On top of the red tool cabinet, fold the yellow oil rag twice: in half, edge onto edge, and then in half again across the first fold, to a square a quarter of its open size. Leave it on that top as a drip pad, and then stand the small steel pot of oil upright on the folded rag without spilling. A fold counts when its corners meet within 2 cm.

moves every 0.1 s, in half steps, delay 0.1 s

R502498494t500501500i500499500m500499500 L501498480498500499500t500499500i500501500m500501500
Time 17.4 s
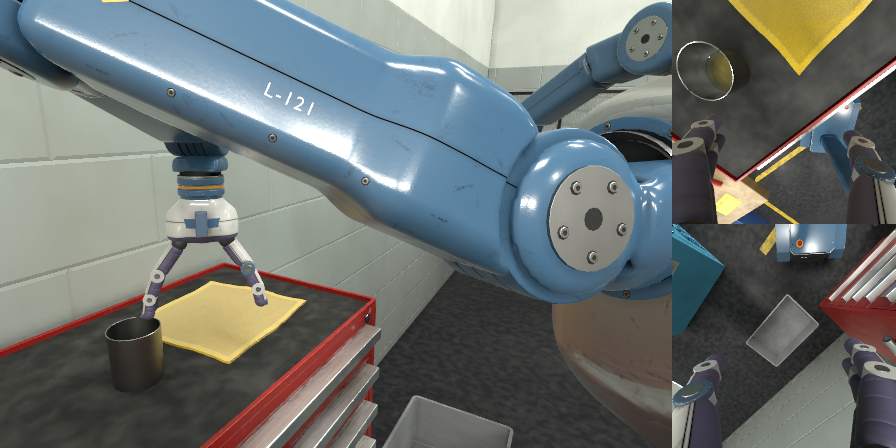C514 R606561484500600500404500474126t500425646i512574647m488574647e627470406 L460564386499600497597502525126t500575645i512426647m488426647e463483305

R495498496500504503500t500512500i500488500m500488500 L497496479497498500500t500488500i500512500m500512500
R484500488496510507500 L491500495503498508500
R473504482494516513500t500511499i500489499m500489499 L485506511508500518500t500489500i500511500m500511500
R467508480491522516500t500507499i500490499m500490499 L483508525513502525500t500493499i500511499m500511499
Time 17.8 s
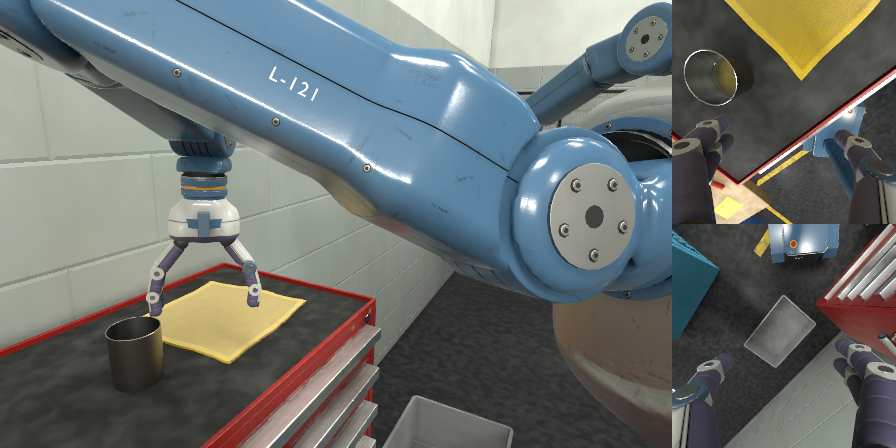C514 R603561483496600498402496479110t500436646i512562647m488562647e627471406 L458565388494600498596506526110t500564646i512437647m488437647e464481306

R461510477489524519500t500506500i500489500m500489500 L486508538516504527500t500494500i500511500m500511500
R460508476487526521500t500506500i500488500m500488500 L489510546519508524500t500494500i500504500m500504500
R458508475487526521500t500506500i500488500m500488500 L493512552523510522500t500494500i500505500m500505500
R456508475485526521500t500507500i500488500m500488500 L499514557526512519500t500496500i500501500m500501500
